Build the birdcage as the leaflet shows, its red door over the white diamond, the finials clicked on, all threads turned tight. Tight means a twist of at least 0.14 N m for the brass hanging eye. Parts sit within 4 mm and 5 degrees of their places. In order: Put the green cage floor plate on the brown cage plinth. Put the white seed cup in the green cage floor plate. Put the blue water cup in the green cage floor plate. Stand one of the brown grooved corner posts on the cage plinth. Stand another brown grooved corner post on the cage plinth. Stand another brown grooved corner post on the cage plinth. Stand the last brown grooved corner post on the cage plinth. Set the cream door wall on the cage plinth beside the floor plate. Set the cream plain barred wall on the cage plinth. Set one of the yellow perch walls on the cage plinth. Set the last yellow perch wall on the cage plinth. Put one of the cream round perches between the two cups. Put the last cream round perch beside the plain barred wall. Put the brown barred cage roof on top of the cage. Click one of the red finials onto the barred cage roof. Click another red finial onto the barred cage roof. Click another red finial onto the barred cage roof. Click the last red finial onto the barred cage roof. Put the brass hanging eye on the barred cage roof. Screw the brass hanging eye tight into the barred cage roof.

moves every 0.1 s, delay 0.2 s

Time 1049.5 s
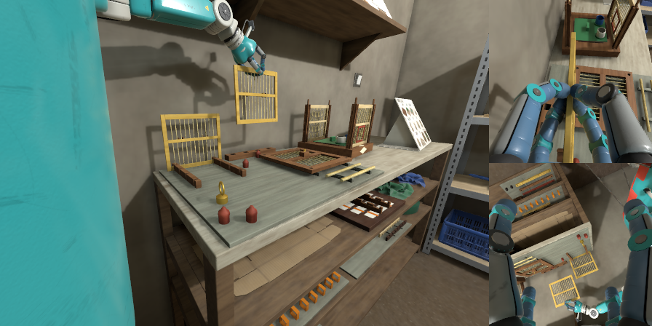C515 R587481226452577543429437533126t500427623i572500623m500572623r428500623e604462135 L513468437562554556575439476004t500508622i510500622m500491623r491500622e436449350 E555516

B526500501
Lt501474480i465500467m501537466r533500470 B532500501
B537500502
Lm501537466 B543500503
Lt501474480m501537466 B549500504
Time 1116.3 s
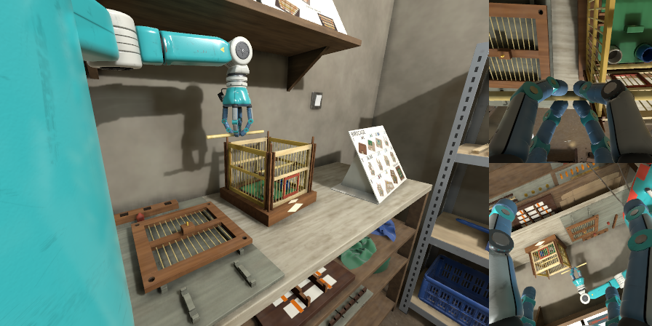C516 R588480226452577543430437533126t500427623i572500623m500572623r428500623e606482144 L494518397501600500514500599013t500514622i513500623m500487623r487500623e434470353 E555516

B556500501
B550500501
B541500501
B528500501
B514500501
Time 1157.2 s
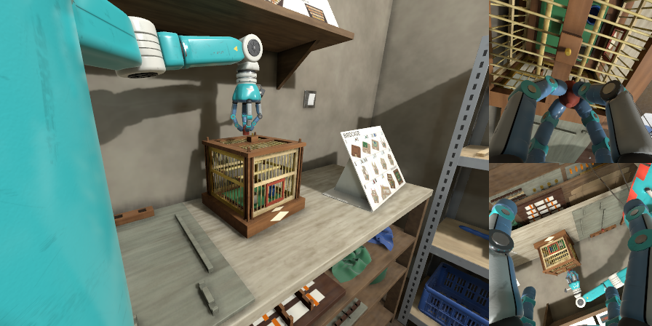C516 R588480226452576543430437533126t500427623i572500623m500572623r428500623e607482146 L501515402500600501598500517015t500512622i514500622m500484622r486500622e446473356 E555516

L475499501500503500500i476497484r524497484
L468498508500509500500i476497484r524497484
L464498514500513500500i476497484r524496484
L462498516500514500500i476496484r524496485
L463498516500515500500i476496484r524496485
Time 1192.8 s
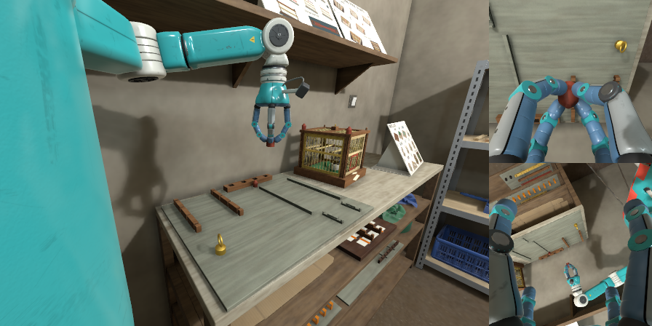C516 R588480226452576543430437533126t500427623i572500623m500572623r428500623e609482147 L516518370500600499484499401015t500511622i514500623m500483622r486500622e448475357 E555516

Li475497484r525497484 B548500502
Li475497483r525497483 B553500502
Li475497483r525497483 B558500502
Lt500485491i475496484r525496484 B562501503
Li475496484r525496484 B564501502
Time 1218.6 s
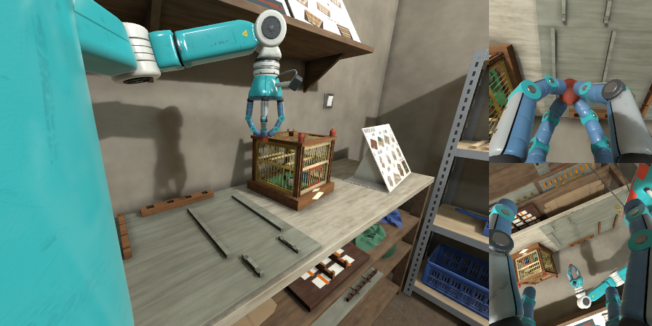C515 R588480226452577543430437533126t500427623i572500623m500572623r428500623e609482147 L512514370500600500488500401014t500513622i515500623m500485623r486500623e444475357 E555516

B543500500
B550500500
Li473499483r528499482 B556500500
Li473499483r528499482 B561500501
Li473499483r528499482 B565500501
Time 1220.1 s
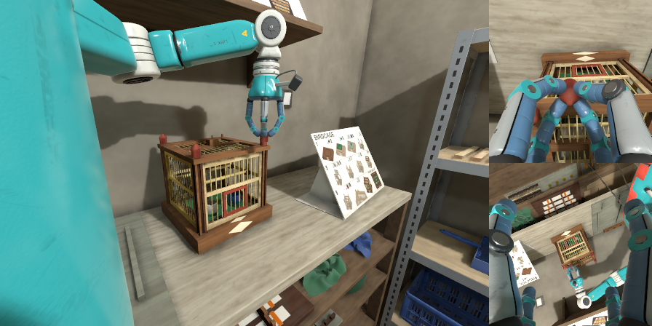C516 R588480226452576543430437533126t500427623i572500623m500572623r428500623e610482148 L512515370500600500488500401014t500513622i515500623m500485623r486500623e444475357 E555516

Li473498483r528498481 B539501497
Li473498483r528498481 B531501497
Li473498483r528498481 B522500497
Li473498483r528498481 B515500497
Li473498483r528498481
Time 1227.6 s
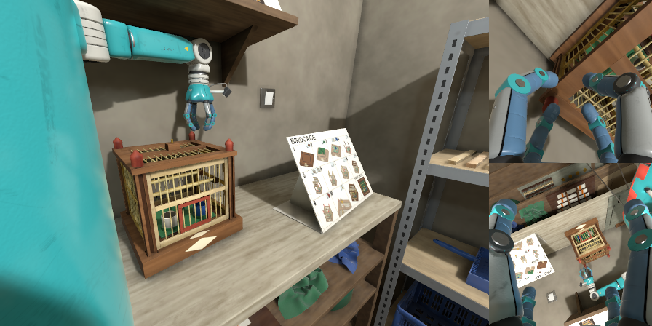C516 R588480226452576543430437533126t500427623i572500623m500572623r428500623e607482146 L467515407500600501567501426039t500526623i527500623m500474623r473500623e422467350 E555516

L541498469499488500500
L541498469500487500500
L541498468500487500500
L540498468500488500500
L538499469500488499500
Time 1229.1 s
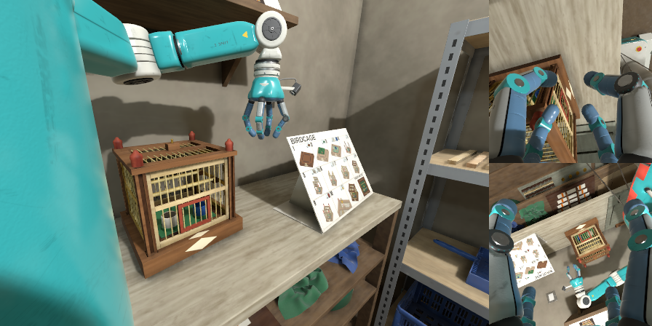C516 R588480226452576543430437533126t500427623i572500623m500572623r428500623e607482146 L512515371499600501594501465042t500528623i527500623m500472623r473500623e443476356 E555516

B486500499
B481500498
B475501496
B469501496
B464501496
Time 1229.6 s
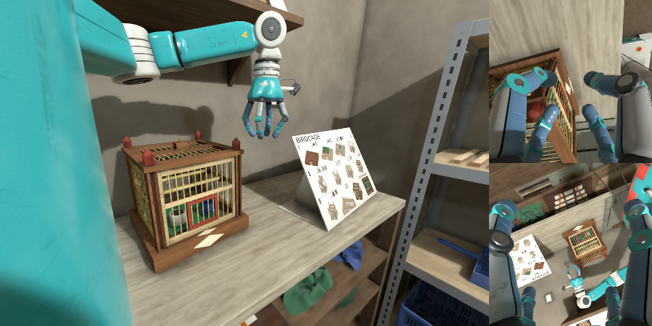C516 R588480226452576543430437533126t500427623i572500623m500572623r428500623e606482145 L512515371500600501594501465042t500528623i527500623m500472623r473500623e441476355 E555516

B459501497
B454501497
B450501498
B445501499
B442501499
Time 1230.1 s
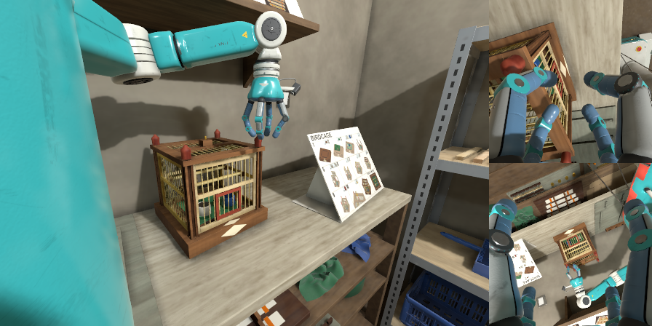C516 R588480226452576543430437533126t500427623i572500623m500572623r428500623e605482144 L512515371499600501594501465042t500528623i527500623m500472623r473500623e440476354 E555516

B438501500
B435501501
B433501501
B431500502
B428500502
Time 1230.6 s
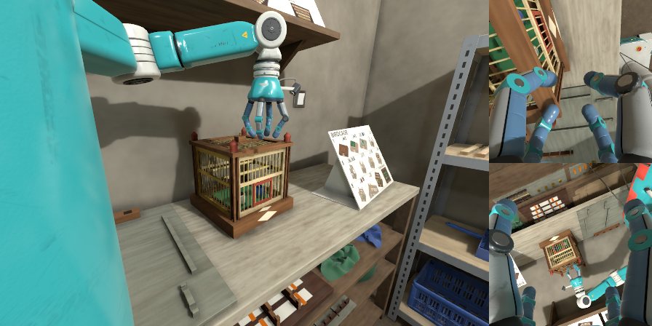C516 R588480226452576543430437533126t500427623i572500623m500572623r428500623e604482143 L512515371499600501594501465042t500528623i527500623m500472623r473500623e440476353 E555516

B428500502
B427500502
B427500502
B427500503
B428500503
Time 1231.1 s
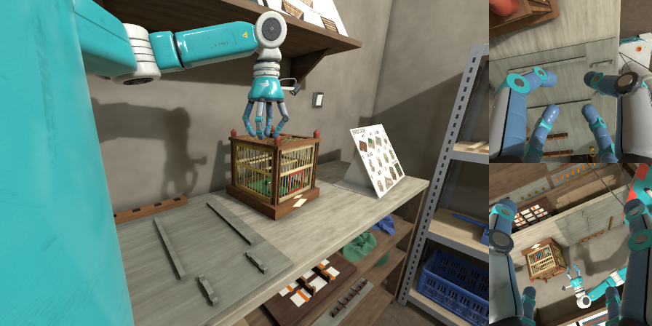C516 R588480226452576543430437533126t500427623i572500623m500572623r428500623e604482143 L512515371499600501594501465042t500528623i527500623m500472623r473500623e439476353 E555516

B430500502
B431500502
B433500502
B435500502
B438500501
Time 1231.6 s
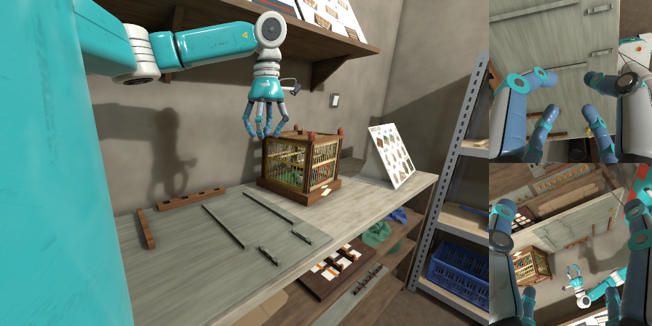C516 R588480226452576543430437533126t500427623i572500623m500572623r428500623e605482144 L512515371500600501594501465042t500528623i527500623m500472623r473500623e440476354 E555516

B442500501
B446500501
B449500501
B454500501
B459500501
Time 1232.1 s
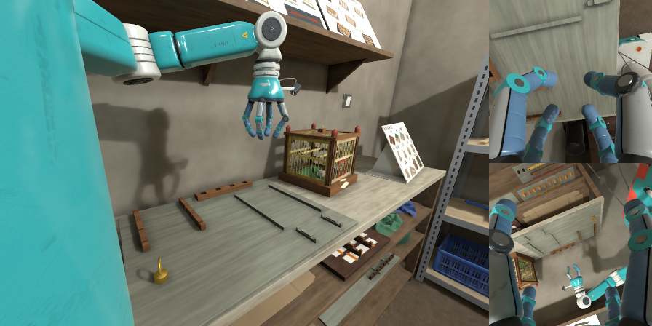C516 R588480226452576543430437533126t500427623i572500623m500572623r428500623e605482144 L512515371500600501594501465042t500528623i527500623m500472623r473500623e440476354 E555516

B464500500
B470500500
B475500500
B480500500
B486500500
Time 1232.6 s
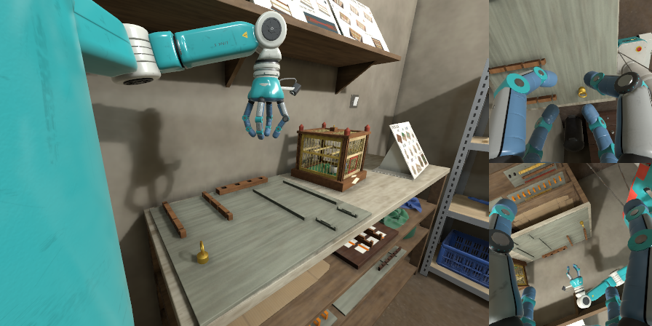C516 R588480226452576543430437533126t500427623i572500623m500572623r428500623e607482145 L512515371500600501594501465042t500528623i527500623m500472623r473500623e442476355 E555516

B492500500
hold
hold
hold
hold
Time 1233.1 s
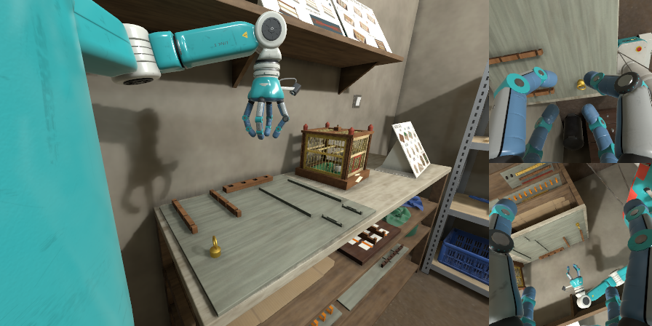C516 R588480226452576543430437533126t500427623i572500623m500572623r428500623e608482146 L512515371500600501594501465042t500528623i527500623m500472623r473500623e443476356 E555516

L494510495
L490523491
L485534489
L483539487
L482542484
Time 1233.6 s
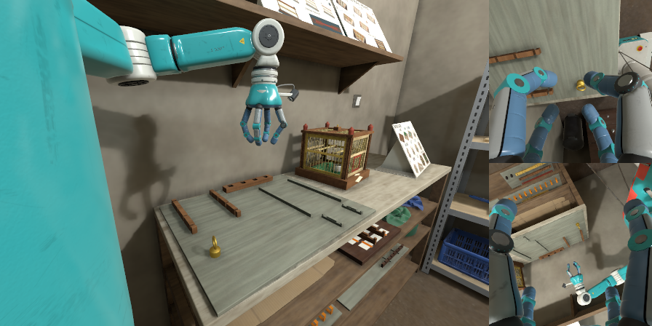C516 R588480226452576543430437533126t500427623i572500623m500572623r428500623e607482146 L509522368500600501594501465042t500528623i527500623m500472623r473500623e438478355 E555516

L480541483
L477540483
L475537481
L472535479
L471534479
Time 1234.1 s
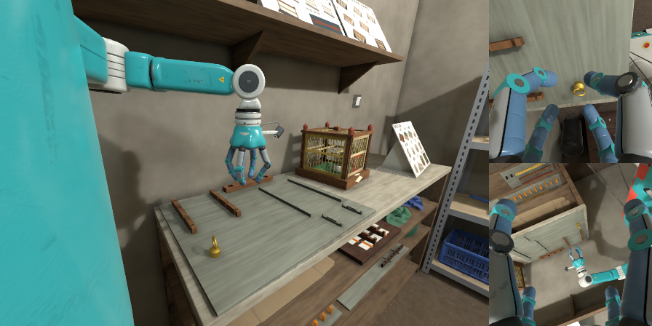C516 R588480226452576543430437533126t500427623i572500623m500572623r428500623e607482146 L499545360499600501593501465042t500528623i527500623m500472623r473500623e426481352 E555516

L471532480
L472530482
L477525486
L484518489
L491509494
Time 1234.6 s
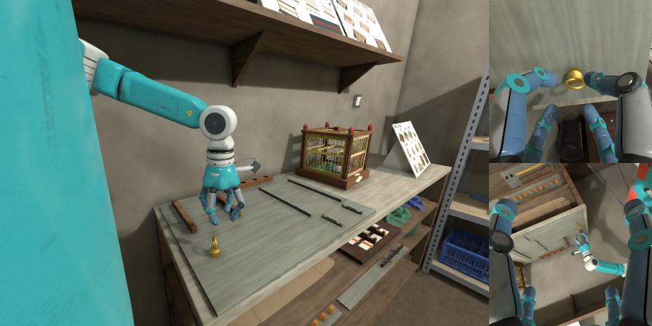C516 R588480226452576543430437533126t500427623i572500623m500572623r428500623e607482146 L483564349500600501593501464042t500528623i527500623m500472623r473500623e417481348 E555516

hold
hold
hold
L502506499499501500500
L505514499
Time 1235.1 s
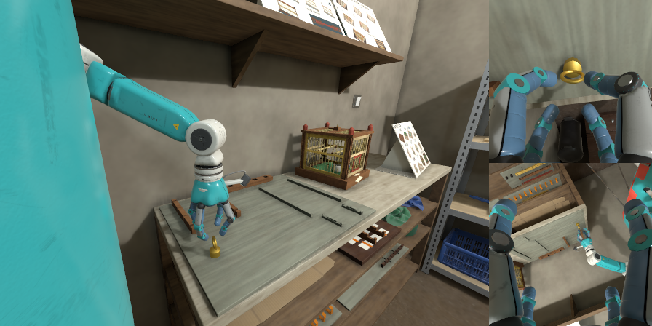C516 R588480226452576543430437533126t500427623i572500623m500572623r428500623e607482146 L480568347500600501593501464042t500528623i527500623m500472623r473500623e416481348 E555516

L504516500
L501515500
L500515500
L500515500500500499500
L499515500
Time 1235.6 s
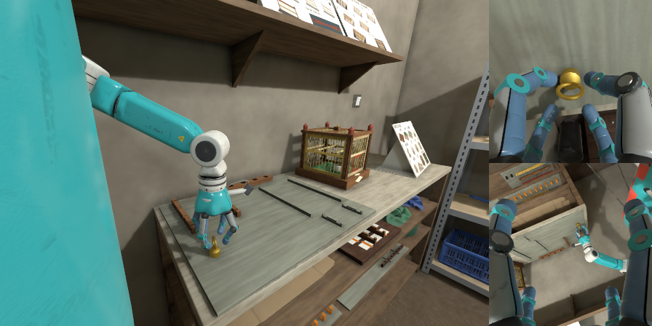C516 R588480226452576543430437533126t500427623i572500623m500572623r428500623e607482146 L482574347499600500593501464042t500528623i527500623m500472623r473500623e418487348 E555516

L499514499
L500508499
hold
hold
hold
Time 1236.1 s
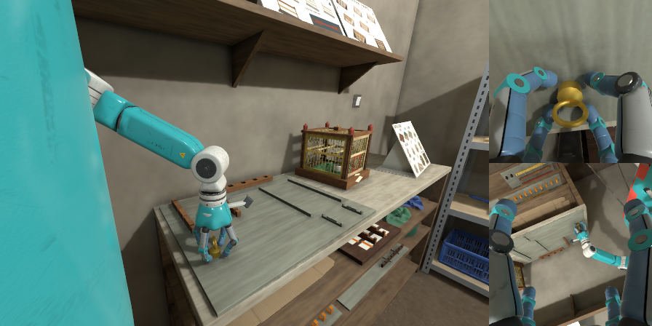C516 R588480226452576543430437533126t500427623i572500623m500572623r428500623e607482146 L482582347500600500593500464042t500528623i527500623m500472623r473500623e419493348 E555516

Lt500496500i495500500m500505500r505500500
hold
Lt500496500i495500500r505500500
Lt500496500i494500500m500505500r505500500
L499499500t500496500i494500500m500505500r505500500
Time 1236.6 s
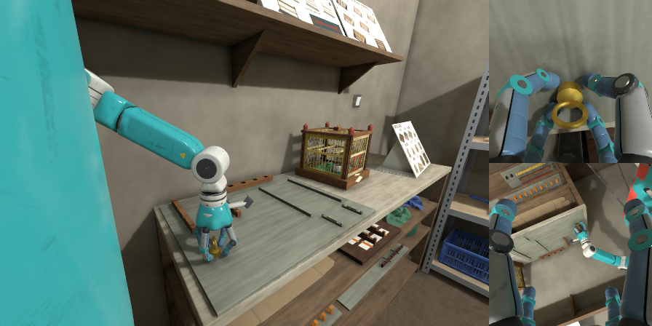C516 R588480226452576543430437533126t500427623i572500623m500572623r428500623e607482146 L482582347500600500593500464034t500524623i523500623m500476623r477500623e419493348 E555516

Lt500496500i494500500m500505500r505500500
Lt500496500i494500500m500505500r505500500
Lt500496501i499500500m500501500r501500500
Lt500496500i499500499m500500499r500500499
Lt500498499i493500497m500506498r506500498
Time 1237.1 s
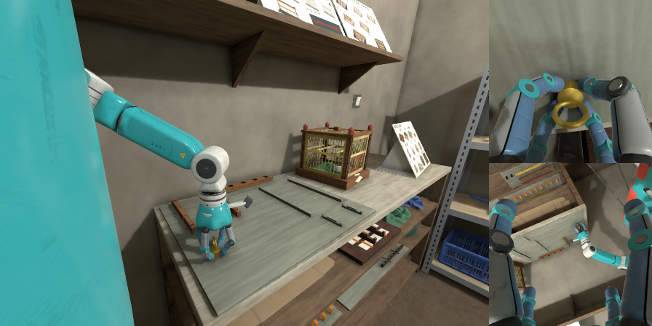C516 R588480226452576543430437533126t500427623i572500623m500572623r428500623e607482146 L482582347500600500593500464025t500519623i518500624m500480624r481500624e419493348 E555516

Lt500493496i485500493m500514494r515500494
Lt500489493i479500489m500521490r521500490
L500495499t500488493i478500488m500522489r522500488
L500487499
L500482500t500490495
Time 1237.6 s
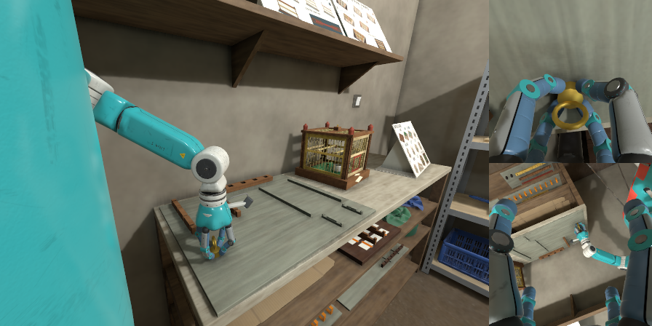C516 R588480226452576543430437533126t500427623i572500623m500572623r428500623e607482146 L482582347500600500593500464021t500516622i516500623m500481623r482500623e419492348 E555516

L499481500t500494497i486499493m500516492r516499492
L501480500500497500500t500493496i484499492m500518491r517499491
L506475500500493500500t500491496i482499491m500520490r520499490
L511469500500488500500t500489495i480499490m500522489r522499488
L515461500500484500500i480499489r522499488
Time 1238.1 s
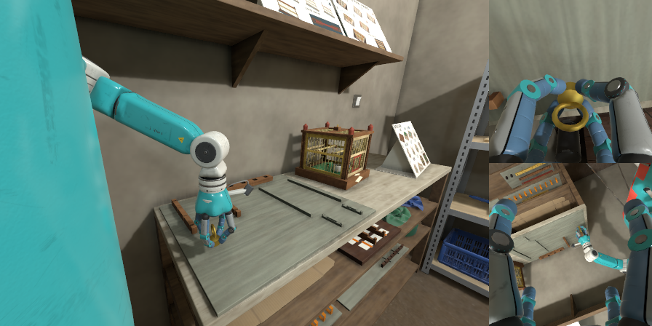C516 R588480226452576543430437533126t500427623i572500623m500572623r428500623e607482146 L483573347500600500594500467021t500516622i516500623m500481623r481500623e418487348 E555516

L515457503500483501500i481499489m499522488r522499488
L514457507500482501500i481499489m499522488r521499488
L513458512500482500500t500490495i481499490r521499489
L512458516500482500500i481499490r522499489
L512459519500482500500i481498490m499522488r521498489
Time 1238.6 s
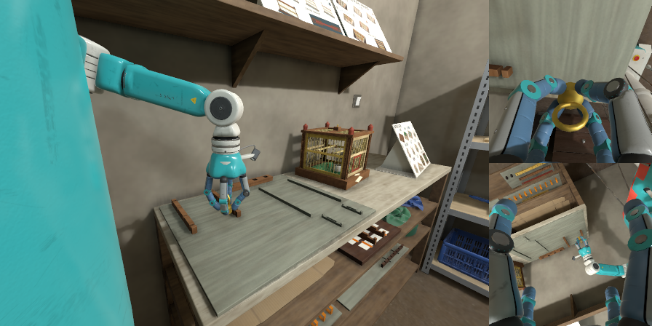C516 R588480226452576543430437533126t500427623i572500623m500572623r428500623e607482146 L491549350500600500600500500021t500516622i515500623m500481623r481500623e421478350 E555516

L512460521500482500500i481498490m499522489r521498489
L515461521500482500500i481498490m499522488r522498489
L519463519500482500500i481498490m499522488r522498489
L523464517500482500500i481498490m499522488r522498489
L526467516501482500500i481498490m499522488r522498488
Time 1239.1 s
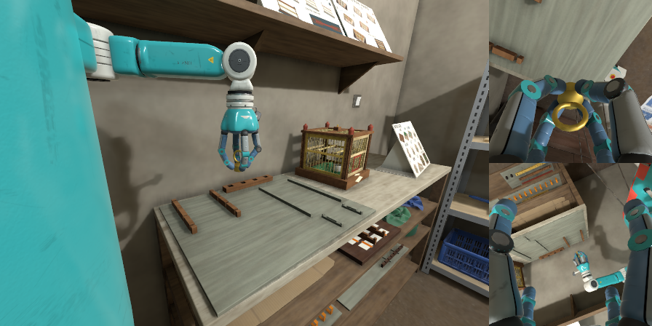C516 R588480226452576543430437533126t500427623i572500623m500572623r428500623e607482146 L499528361500600500594500534021t500516622i515500623m500481623r481500623e427475352 E555516

L525471514501484500500i481498490m498522488r522498488
L520477510500488500500i481498490m498522488r522498488
L513485506500493500500i481497490m498522488r522497488
L505493503501497500500i481497490m498522488r522497488
Li481497490m498522488r522497488
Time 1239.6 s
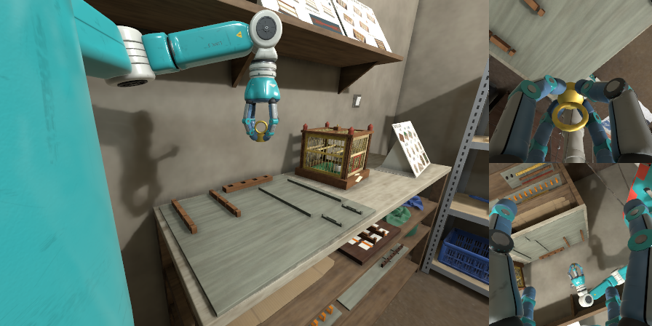C516 R588480226452576543430437533126t500427623i572500623m500572623r428500623e607482146 L511515368500600499582500557021t500516622i515500623m500481623r481500623e441477355 E555516

L499499499500500500500i481497490m498522488r522497488
Li481497490m498522488r522497488
Li481497490m498522488r522497488 B501500500
L499498499i482497490m498522488r522497488 B506500500
Li482497490m498522488r522497488 B513500500
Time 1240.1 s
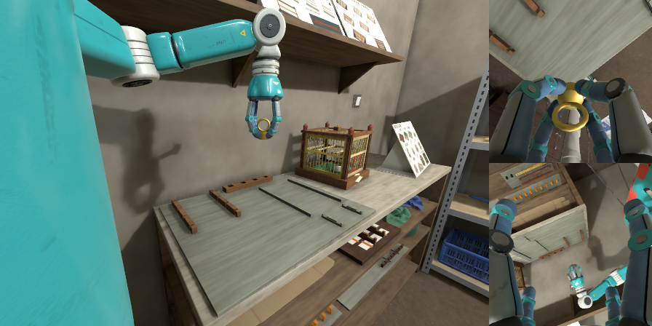C516 R588480226452576543430437533126t500427623i572500623m500572623r428500623e607482146 L511515368500600500581500558021t500516622i515500623m500481623r481500623e442477356 E555516

Lt500491495i482497490m498522488r522497488 B520500500
Li482497490m498522488r522497488 B527500500
Li482497490m498522487r522497488 B534500500
Li482497490m498522487r522497488 B540500500
Li482497490m497522488r522497488 B546500500
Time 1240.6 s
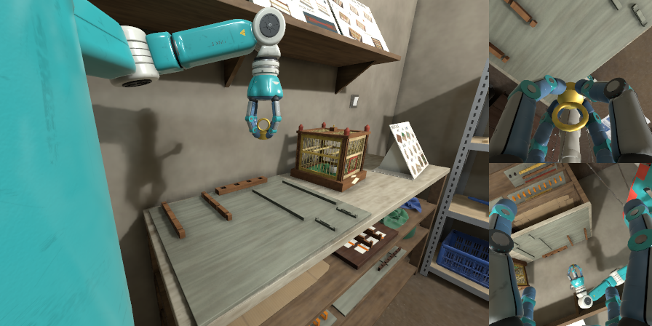C516 R588480226452577543430437533126t500427623i572500623m500572623r428500623e608482146 L511514368500600500582500558021t500516622i515500623m500481623r481500623e442477356 E555516

Li482497491m497521488r522497488 B551500500
Li482496491m497521488r522497488 B556500500
Li482496491m497521488r522497488 B561500500
Li482496490m497522488r522497488 B565500500
Li482496491m497522488r522496488 B567500499
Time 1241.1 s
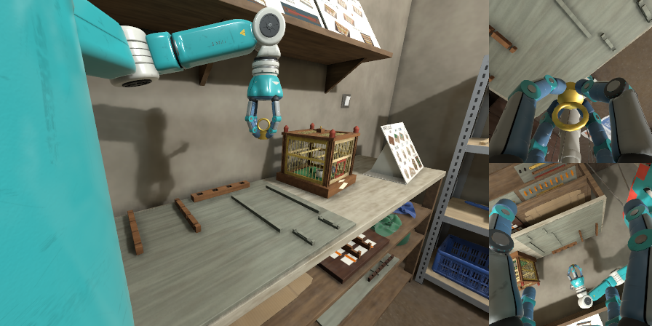C516 R588480226452577543430437533126t500427623i572500623m500572623r428500623e608482146 L511514368500600500582500558021t500516622i516500623m500481623r481500623e442477356 E555516

Li482496491m497522488r522496488 B569500499
Li482496491m497522488r522496488 B571500499
Li482496491m497522488r522496488 B571500499
Li482496491m497522488r522496488 B571500499
Li482496491m497522488r522496488 B571500499
